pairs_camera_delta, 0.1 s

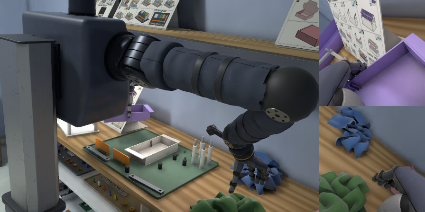R 263 244 929, -8 95 31, 78 -14 61, 96, tips 15 -12 123, 21 106 124, 4 106 125, -13 107 122, -28 104 102. L -164 27 1463, -8 95 32, 33 32 -89, 96, tips 16 12 122, 21 -113 120, 4 -111 124, -12 -111 120, -29 -105 102. Base. Camera 653, 8 -95 -31

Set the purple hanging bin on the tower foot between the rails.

R: position x=+0 y=+0 z=+0 rotation rx=+0.0 ry=+0.0 rz=-0.1 | L: position x=-37 y=-24 z=+11 rotation rx=-0.7 ry=+8.6 rz=+2.8 grip=-2 thumb thumb_x=-7 thumb_y=-22 thumb_z=+2 index index_x=+1 index_y=+18 index_z=+6 middle middle_x=+0 middle_y=+15 middle_z=+2 ring ring_x=+1 ring_y=+12 ring_z=+3 little little_x=+0 little_y=-1 little_z=-1 | base forward=+0 left=+0 turn_left=+0.0
